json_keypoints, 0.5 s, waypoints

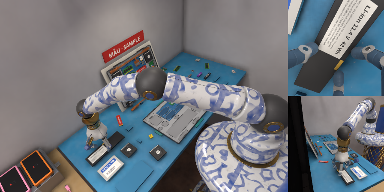R 592 289 28, 0 0 -100, 100 0 0, 54, tips 0 -39 146, 26 20 145, -26 21 145. Base. Camera 39 474 775, 56 -49 -67, -73 -67 -12
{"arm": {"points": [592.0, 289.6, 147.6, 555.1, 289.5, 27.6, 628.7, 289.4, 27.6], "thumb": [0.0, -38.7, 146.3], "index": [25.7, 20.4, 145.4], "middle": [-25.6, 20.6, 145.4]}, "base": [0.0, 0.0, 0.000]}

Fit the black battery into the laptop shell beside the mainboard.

{"arm": {"points": [590.8, 288.4, 157.6, 562.8, 289.4, 37.5, 620.0, 288.8, 37.8], "thumb": [0.0, -25.7, 143.5], "index": [18.5, 10.4, 143.0], "middle": [-18.4, 10.6, 142.1]}, "base": [0.2, 0.0, 0.001]}
